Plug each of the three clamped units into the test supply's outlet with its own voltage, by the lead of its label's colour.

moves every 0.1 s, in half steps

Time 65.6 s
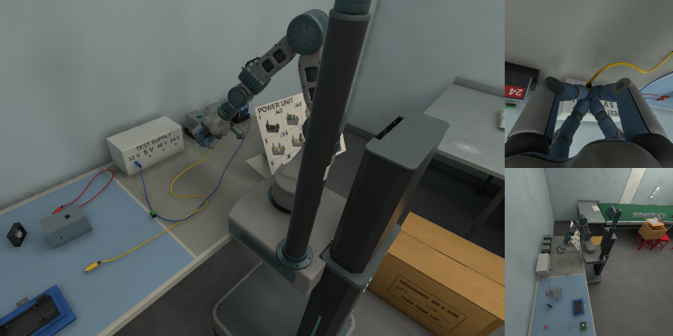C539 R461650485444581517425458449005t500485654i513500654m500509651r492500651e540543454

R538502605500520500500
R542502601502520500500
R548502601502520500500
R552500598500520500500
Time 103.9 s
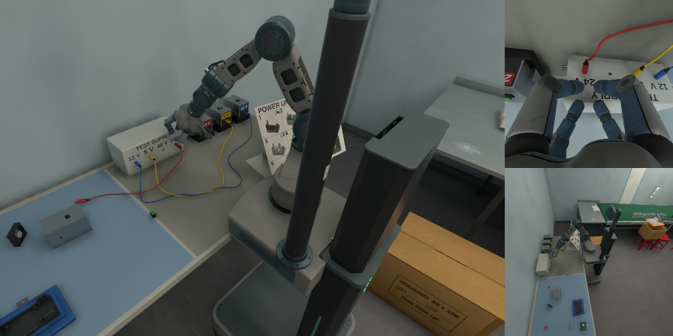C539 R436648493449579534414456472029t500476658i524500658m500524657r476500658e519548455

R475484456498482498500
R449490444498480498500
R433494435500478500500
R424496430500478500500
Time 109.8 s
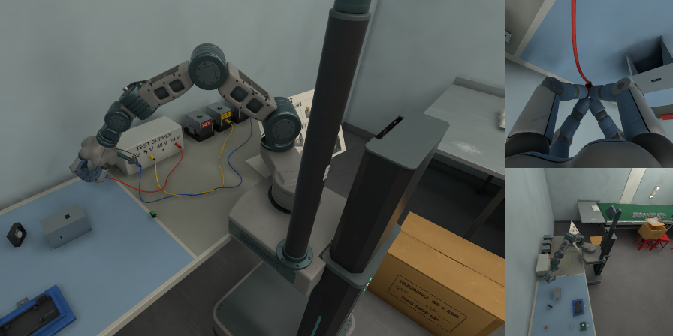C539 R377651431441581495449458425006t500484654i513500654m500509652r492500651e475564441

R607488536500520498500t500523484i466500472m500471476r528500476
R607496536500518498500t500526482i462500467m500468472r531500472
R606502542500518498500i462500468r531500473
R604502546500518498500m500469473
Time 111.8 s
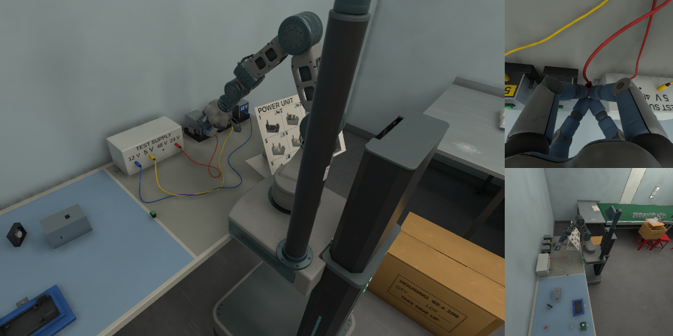C539 R463651509452581533413458474007t500484654i513500654m500510652r491500652e535545458

R535500588500518500500
R518500575500518500500
R498500552502516500500
R487498533502512500500
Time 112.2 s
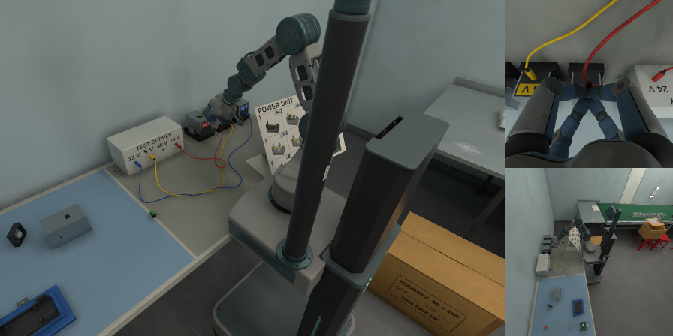C539 R466651523456581539410459485007t500484654i513500654m500510652r491500652e535547464

R489498517502508500500t500511494i482500489m500487492r513500492
Rt500510496i484500491m500489494r510500494
hold
R500500498
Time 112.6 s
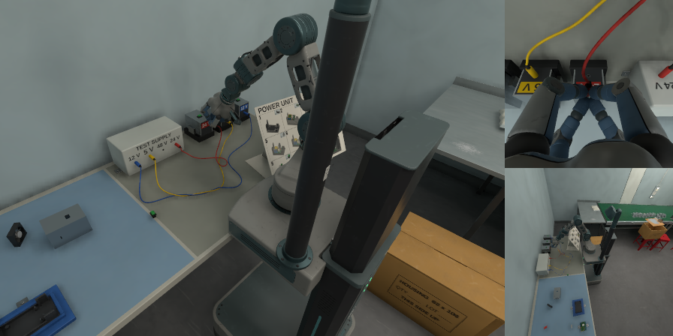C539 R465650524457581540410459487007t500484655i513500655m500510652r491500652e533548465

Rt500509495i484500490
hold
R500502500
R500512500498496500500
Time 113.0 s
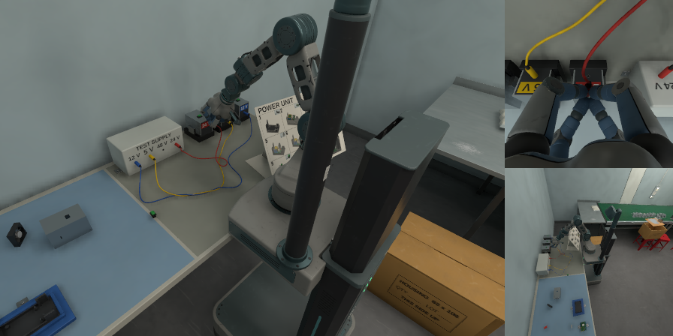C539 R465651524457581540410459486007t500484655i513500654m500510652r491500652e533548465

R498524502498492500500
R498536504498490498500
R496544504498488498500
R496542504500490498500
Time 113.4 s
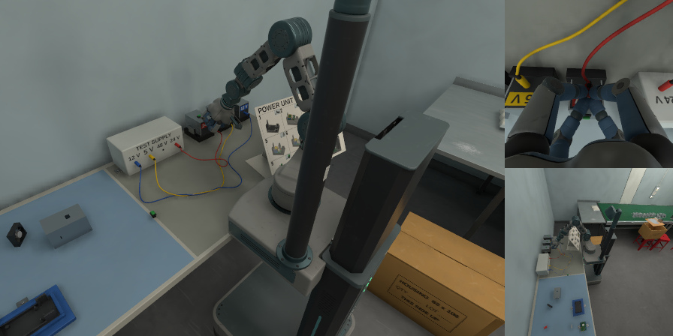C539 R464659525455582535411459480007t500484655i513500654m500510652r491500652e530551469

R496536506500492500500
R494526502
R496516504500498500500
R496506504
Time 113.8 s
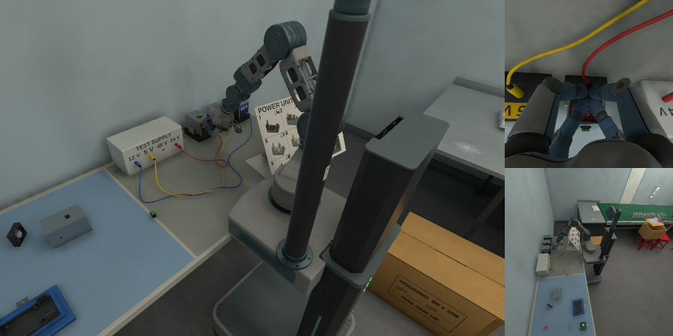C539 R464664525454582534411459478007t500484655i513500654m500510652r491500652e528554473

R494500504
R492500505
R492500505
R492500507
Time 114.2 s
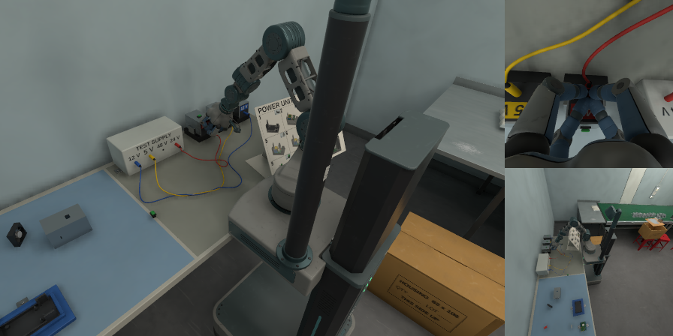C539 R462664526454582534411460478007t500484655i513500654m500510652r491500652e527555474

R492500507
R492498507504500506500t500513493i480500487m500485490r515500491e504508500
R494496506511500511500t500516490i475500482m500480486r519500486e512508493
R496494504513500515500t500519488i471500478m500476482r523500482
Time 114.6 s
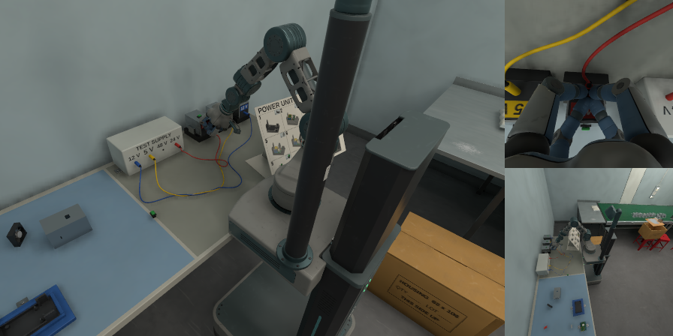C539 R462664527451579537413457476006t500485654i513500654m500509652r492500651e527556473

R494494504515500517500t500522486i467500474m500473479r526500479
R492494507513500515500t500524483i464500469m500470474r529500475
R493492509513500513500t500526482i462500467m500468472r531500473
R489492511509500509500
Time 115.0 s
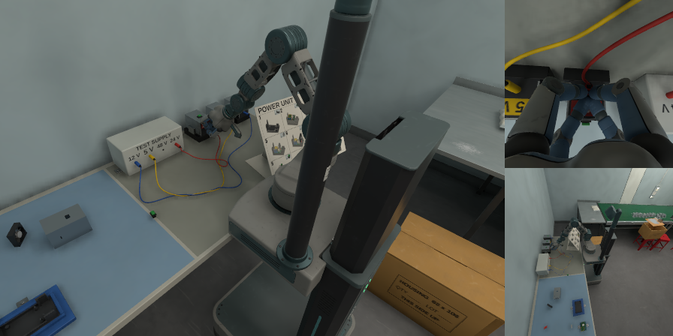C539 R462663527445572543417452473006t500485654i513500654m500509651r492500651e528557473

R485492511
R483490513
R485492513
R485492513
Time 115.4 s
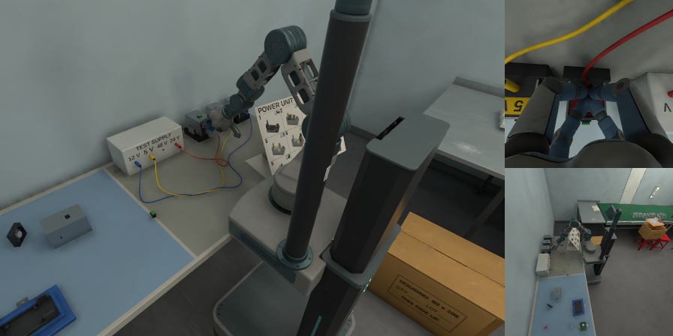C539 R461663528445572543417452473006t500485654i513500654m500509651r493500651e528557473

R483490513
hold
hold
R490494507
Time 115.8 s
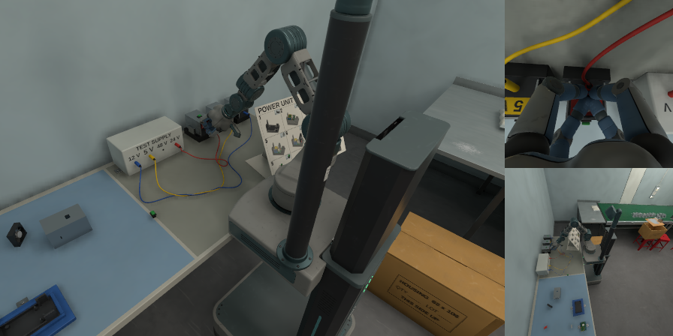C539 R461663528445572542417452473006t500485654i513500654m500509651r493500651e528557473

R498496502
R502498500
R504498498
hold
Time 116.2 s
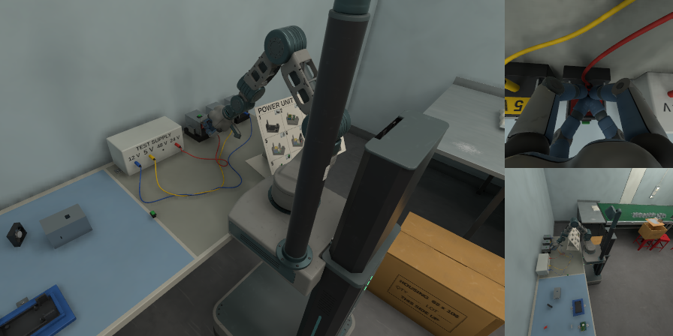C539 R461663528443570543418451472006t500484654i513500654m500509651r493500651e528557473

hold
R498498500
R496498502t500525482i463500468m500469473r530500474
Rt500518488i472500478m500478483r521500484
Rt500504498i492500495m500497498r502500499
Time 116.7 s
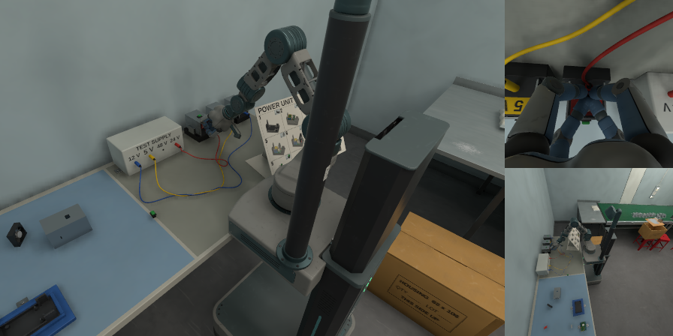C539 R461663528444570543417451472006t500484654i513500654m500509651r492500651e528557473

Rt500493503i508500503m500512506r486500506
Rt500492503i511500503m500514505r485500506
Rt500491503i512500503m500511504r487500505
R496500502t500494502i510500503m500511504r486500505
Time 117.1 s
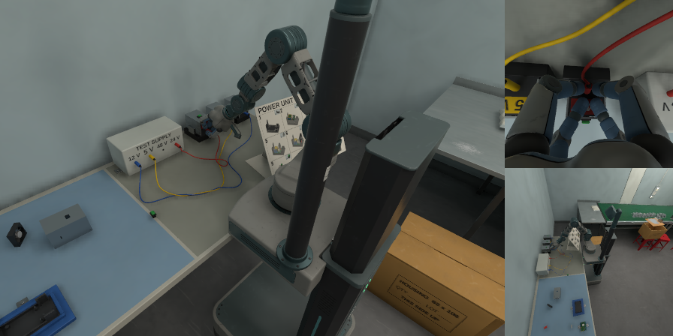C539 R461663527443570543418451472019t500478657i520500656m500516654r487500653e528557473

R500490502t500498501i503500501m500511504r485500505
R504478498t500501500i499500500m500511505r484500506
R508460495496500496500m500511505r484500506
R509446491489500491500r486500505
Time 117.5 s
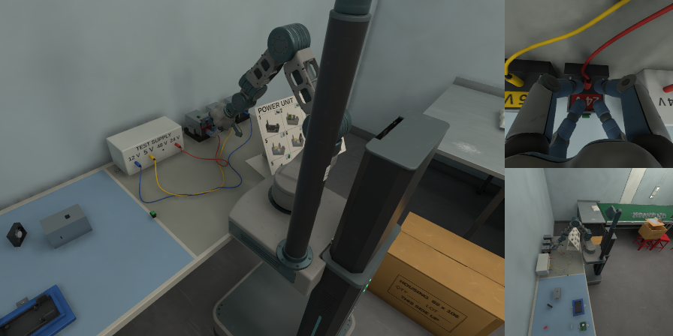C539 R463659526444571543417451473031t500475658i525500658m500525658r478500657e531554471

R507444491487498487500t500501500r488500504
R508454493487498487500m500499499r493500502
R506474496491500491500m500495498r505500499
Rm500495498r508500498
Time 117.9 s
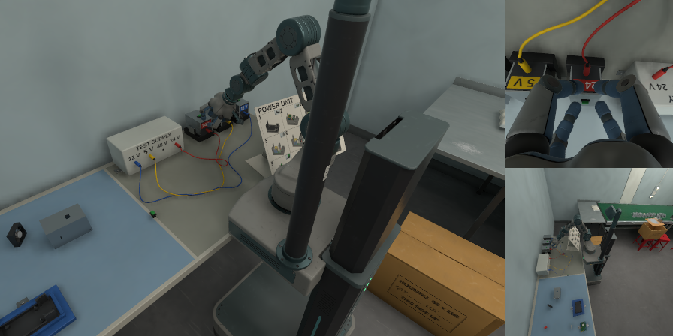C539 R464650525450578536414456476032t500476658i524500658m500527659r469500660e536549466

hold
Rm500498499r504500498
hold
hold
Re510514495
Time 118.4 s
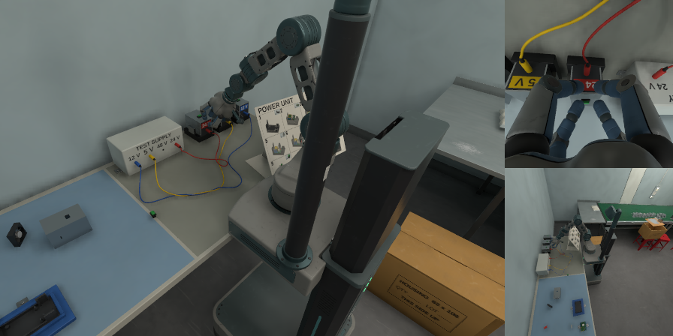C539 R464650525450579536413456476029t500476658i524500658m500524658r476500657e536548466

Re519522488
hold
R500498500
hold
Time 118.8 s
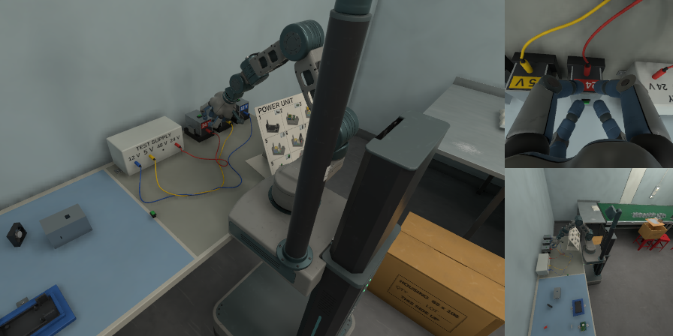C539 R465650525450579536413456476029t500476658i524500658m500524657r476500657e538551465

hold
hold
hold
R491498513496502494500t500491500i508500500m500509500r491500500
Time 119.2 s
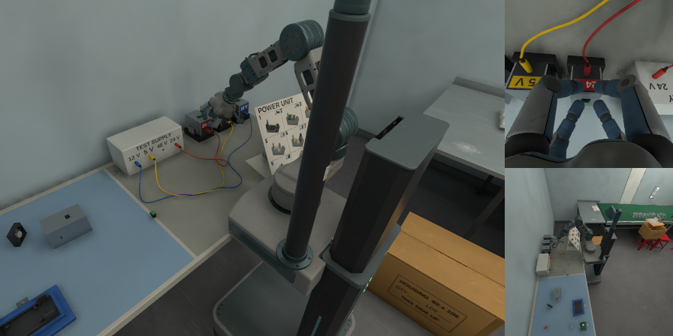C539 R465650525450579536413456476029t500476658i524500658m500524657r476500657e538551465

R488494525493504488500
R502478532489504485500i507500500m500507500
R530460526487506483500
R557444508484508481500
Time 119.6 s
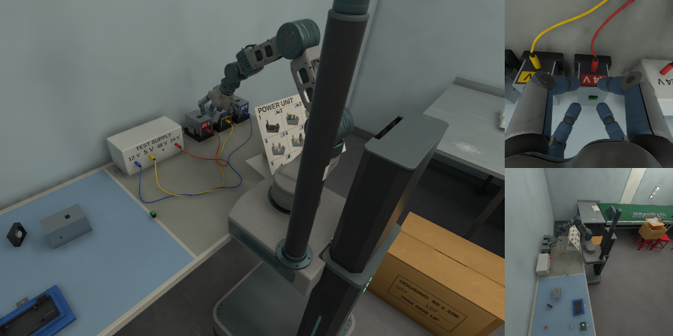C539 R466646530459586532409463482046t500468658i532500658m500532658r468500657e537551467

R573440490484508479500
R581436484484508479500e554504468
R585436481482508479500
R586436477483508481500
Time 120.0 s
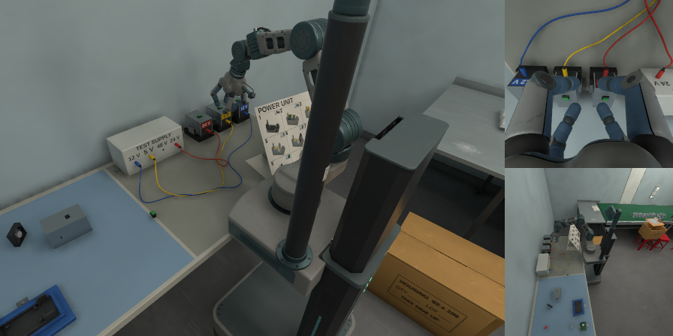C539 R480635528472593525404474490046t500467658i532500658m500532658r467500657e546549462

R581438480483506481500
R583440480480506479500
R587438479480508479500
R583438480481508481500
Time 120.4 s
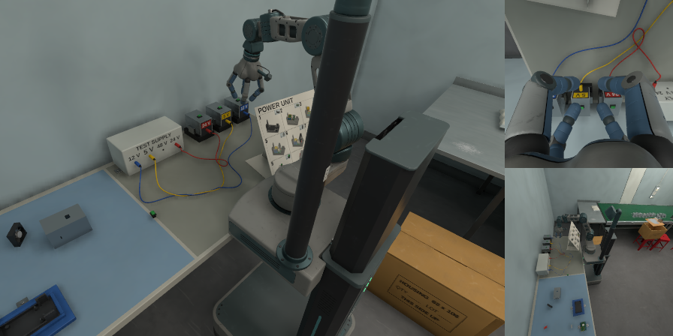C539 R498621523486598513401486498046t500467658i532500658m500532658r467500657e552545458

R581438480481508481500e524518498
R583438480481508481500e522526502
R586442477481508481500e519520507
R585444481481506481500e515506513
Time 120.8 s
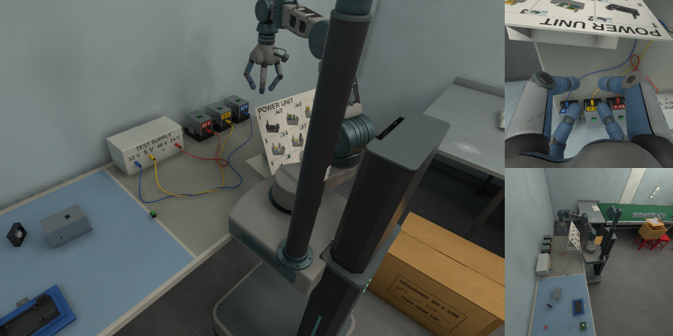C539 R518607517500600499400500505046t500467658i532500658m500532658r467500657e557548458

R589452487479506482500
R596470493479508482500
R596494503481508481500
R583518512481508483500
